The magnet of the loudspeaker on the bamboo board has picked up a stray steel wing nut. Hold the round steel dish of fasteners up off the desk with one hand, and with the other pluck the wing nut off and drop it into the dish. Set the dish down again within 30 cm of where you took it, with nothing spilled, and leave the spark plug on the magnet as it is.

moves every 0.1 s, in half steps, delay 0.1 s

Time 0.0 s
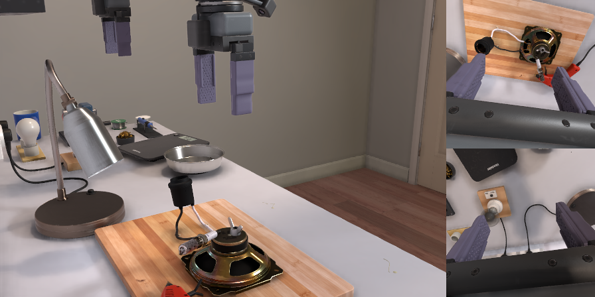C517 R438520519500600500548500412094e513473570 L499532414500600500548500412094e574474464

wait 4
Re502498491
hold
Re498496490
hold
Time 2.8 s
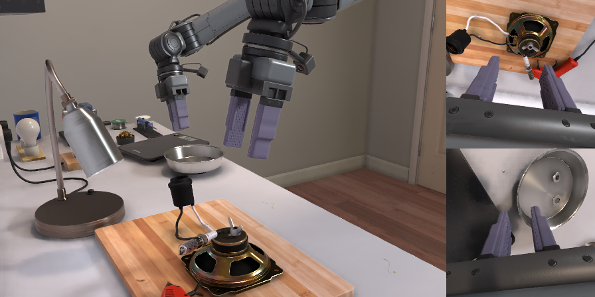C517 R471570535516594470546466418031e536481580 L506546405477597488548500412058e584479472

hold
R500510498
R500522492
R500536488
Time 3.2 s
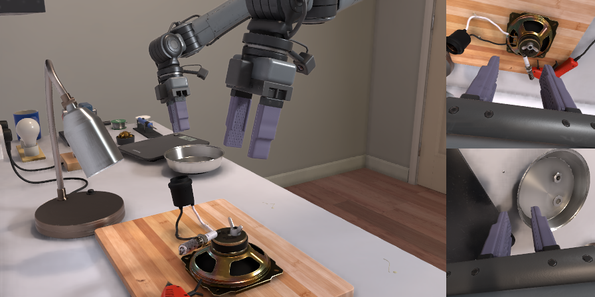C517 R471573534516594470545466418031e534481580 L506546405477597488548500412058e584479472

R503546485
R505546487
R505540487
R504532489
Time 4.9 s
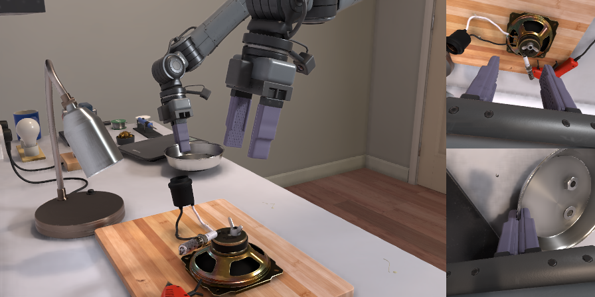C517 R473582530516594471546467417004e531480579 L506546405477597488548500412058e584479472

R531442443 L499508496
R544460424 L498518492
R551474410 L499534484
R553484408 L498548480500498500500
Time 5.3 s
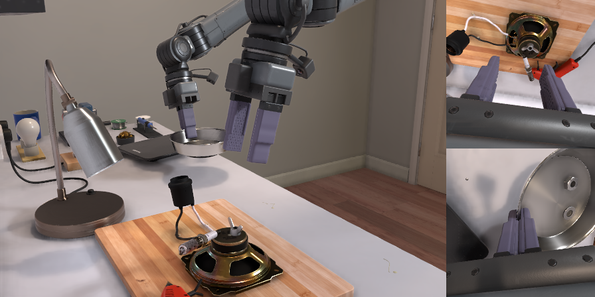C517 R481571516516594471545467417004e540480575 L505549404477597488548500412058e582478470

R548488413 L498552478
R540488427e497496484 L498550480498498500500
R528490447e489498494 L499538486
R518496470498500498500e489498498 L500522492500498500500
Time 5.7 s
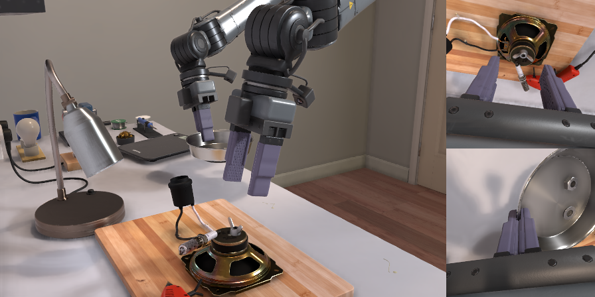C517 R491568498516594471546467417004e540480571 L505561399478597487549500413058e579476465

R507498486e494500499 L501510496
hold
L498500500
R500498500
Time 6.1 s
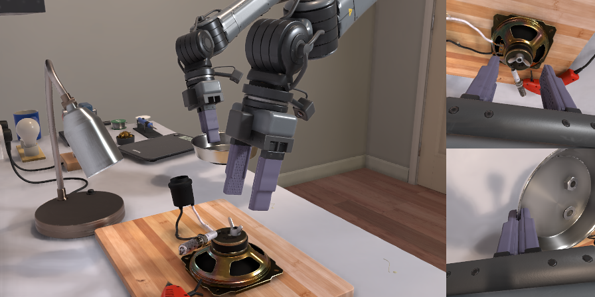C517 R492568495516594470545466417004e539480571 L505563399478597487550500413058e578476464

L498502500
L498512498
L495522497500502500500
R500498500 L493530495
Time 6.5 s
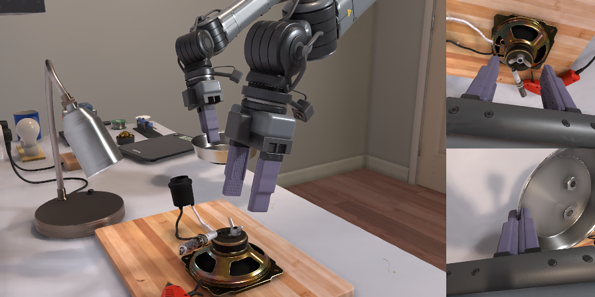C517 R492568495516594470545466418004e539480571 L505565398478597487549500413058e576475462

L493534495
L493532495
L495524495500500500460
R500498500498500498500 L496512499500500500460
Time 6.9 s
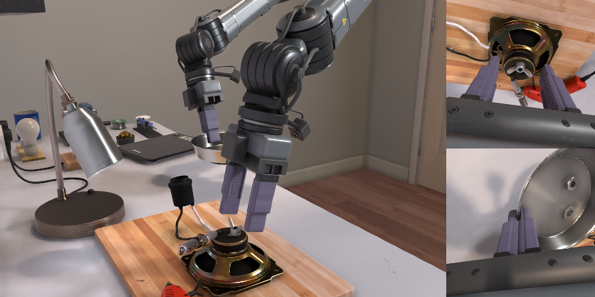C517 R492568496516594470545466418004e539480571 L503572397478597487549500413058e571471457

R500498500 L498504500500500500460
hold
L500500500500500500460
L500500500500500500461
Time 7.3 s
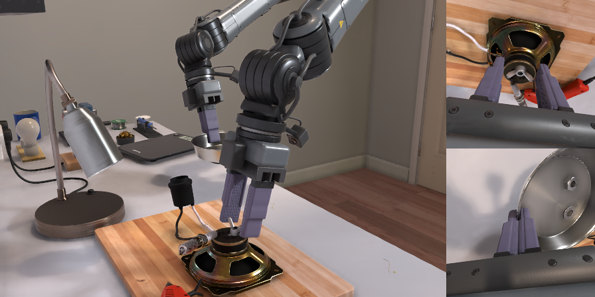C517 R493568496517594470545466418004e539480571 L503573397478597487549500413037e571470456

L500500500
hold
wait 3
L502488502
L505474505
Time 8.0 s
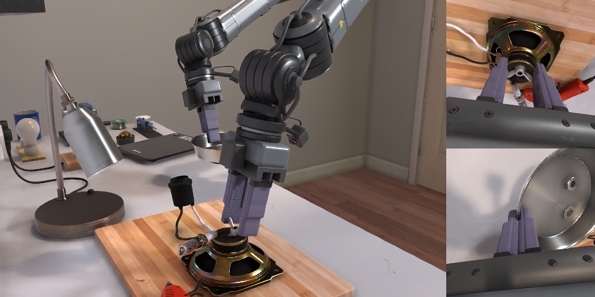C517 R492568496517594470545466418004e539480571 L503572397478597488549500413037e572471457

L511456512
L513440524
L510444547
L504458571
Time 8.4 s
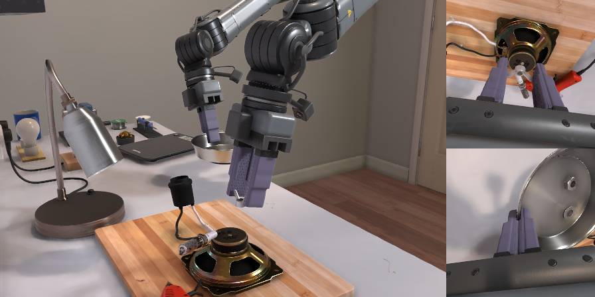C517 R493568495517594470545466418004e539480571 L505560403478597487549500413037e581478468

L498478590
L495492599
L492498602
L492500602
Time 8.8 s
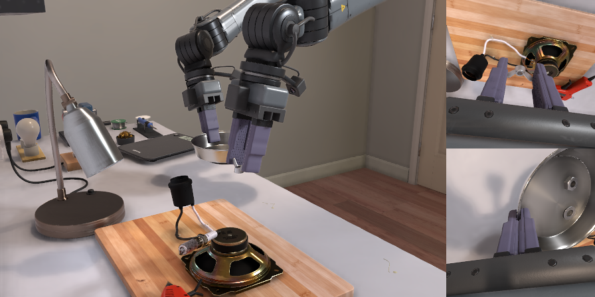C517 R493568496517594470545466418004e539480571 L505557424478597487549500413037e589481481

L492498602
L494498601
L495498599
L495500599
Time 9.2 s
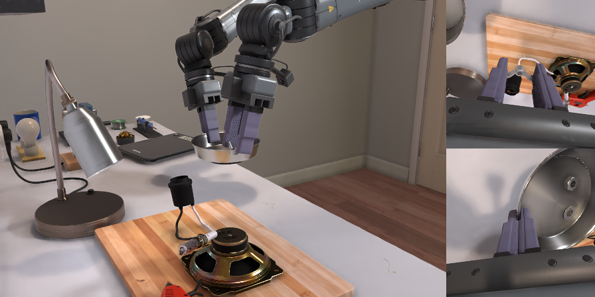C517 R492568496517594470545466418004e539480571 L504556447478597487549500413037e596482488

L496500601e518498529
L498500600
L499504596
L501510584
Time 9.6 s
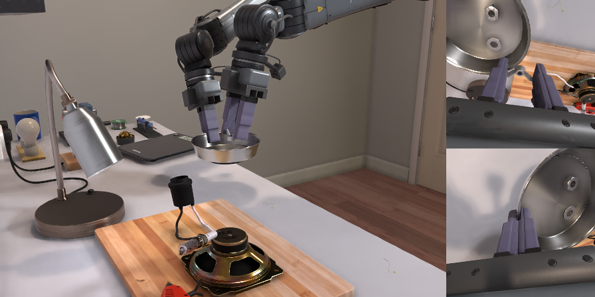C517 R492568496517594470545466418004e539480571 L503557469478597487549500413037e600482494

L500526561
L499542537
L497540517
L499528504500500502511
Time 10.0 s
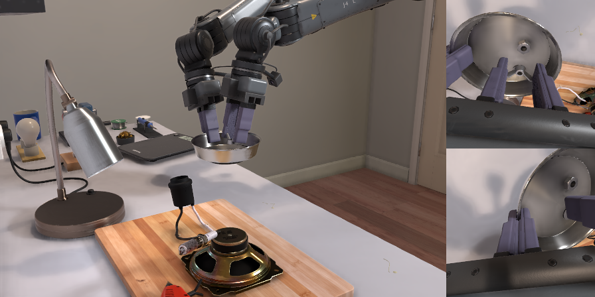C517 R492568496517594470545466418004e539480571 L503564479478597487549500413037e598481497

L500514500
hold
L500500498
hold
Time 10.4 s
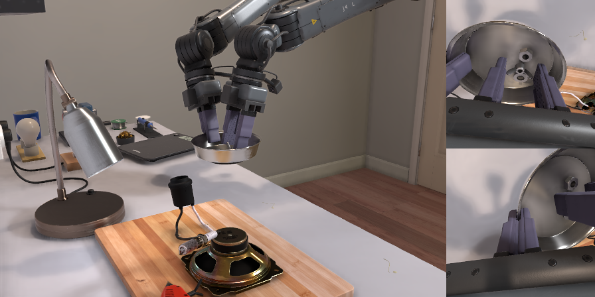C517 R492568496517594470545466418004e539480571 L503566479477597488549500413048e598481498

hold
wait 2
L500490500
R498498500 L500478500
R494500509 L502464498
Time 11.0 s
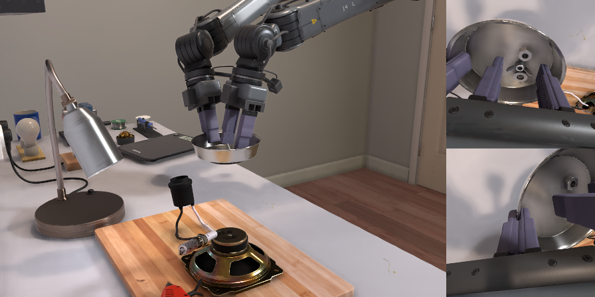C517 R492568496517594470545466418004e539480571 L503565479477597488549500413048e599481497

R486502521 L504452491500500500540
R476504542 L512454477500500500540
R465506560 L522466459500500498540
R455508579 L529480449500500498540
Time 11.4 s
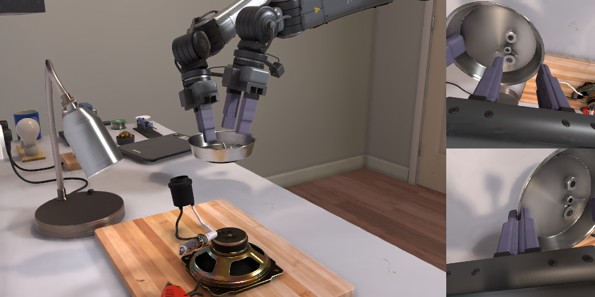C517 R488569503517594470545466418004e538480574 L505555475477597487549500413050e604482494

R450510586 L528488447500500500537
R450512586 L521492461
R454514577 L514496477
R464526556 L504498489
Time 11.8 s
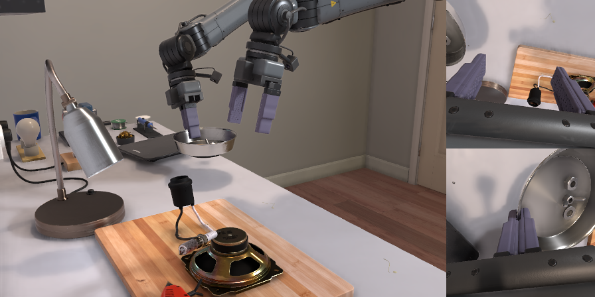C517 R478572521517594470545466418004e534481580 L511552465477597488549500413094e608482493

R478542535
R493550514
R498546502
R500532500
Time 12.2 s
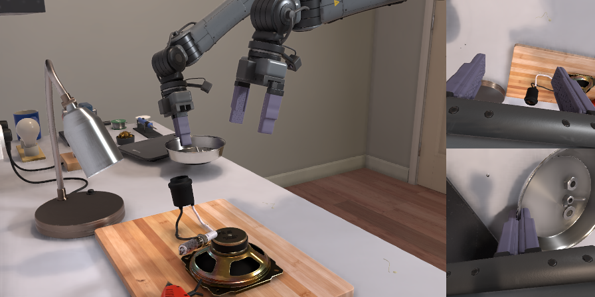C517 R474582528517594470545466418004e526479581 L511552465477597487549500413094e608482493

R500520502500500500524
R498508500
hold
hold
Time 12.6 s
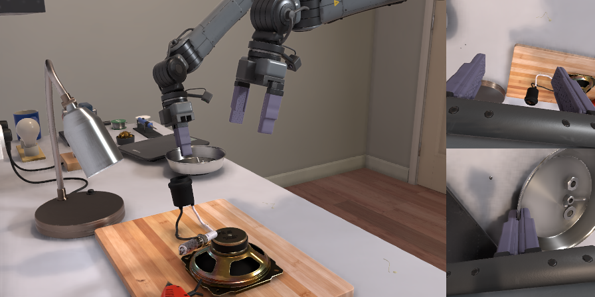C517 R474586528516594471545466418006e523479580 L511552465478597487549500413094e608482493

R502500500
hold
hold
hold
R499488504
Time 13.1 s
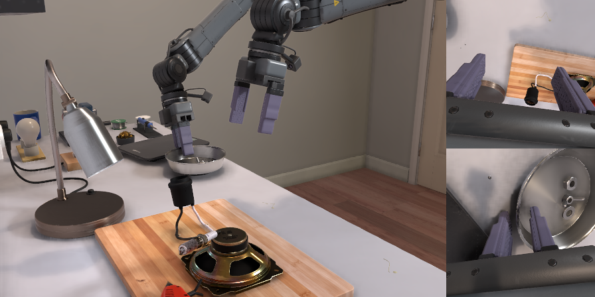C517 R474586528517594470545466418028e523479580 L511552465478597487549500413094e608482493

R496472509500500500540
R491450516500500500540
R489428516500500500540
R491416516500500500540
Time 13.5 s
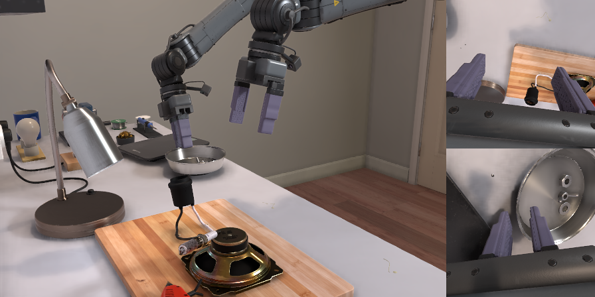C517 R473577530516594470545466418032e530481583 L511552465478597487549500413094e608482493

R496418509500500500540
R497440507500500500540
R498464502500500500526
R500484502
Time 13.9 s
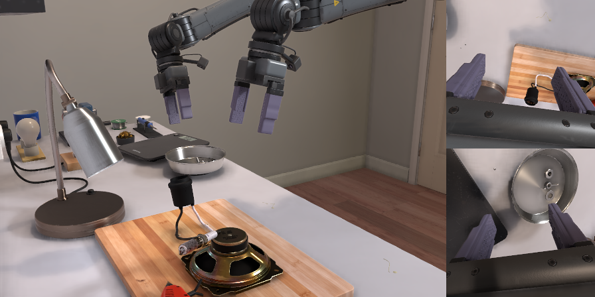C517 R471562532516594470545466417090e537481580 L511552465478597487549500413094e608482493

R500494500
hold
hold
hold
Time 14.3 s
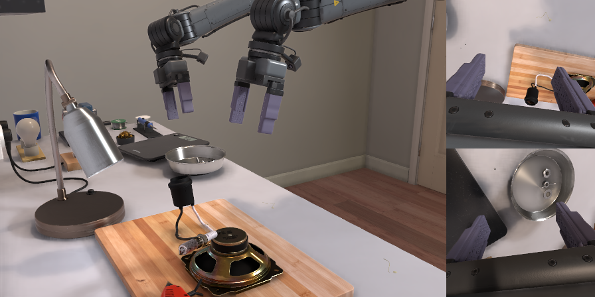C517 R471560533516594470545466418094e537481579 L511552465477597487549500413094e608482493

hold
hold
hold
hold
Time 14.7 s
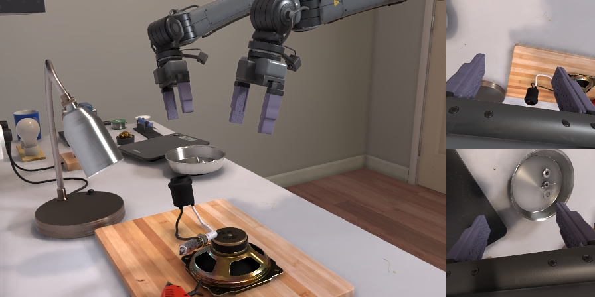C517 R471560532516594470545466418094e537481579 L511552465478597487549500413094e608482493

hold
hold
hold
hold
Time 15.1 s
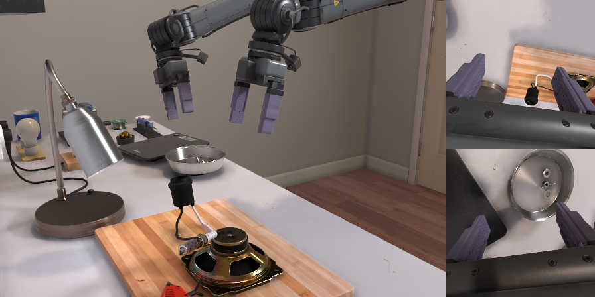C517 R471560532516594470545466418094e537481579 L511552465478597487549500413094e608482493

done
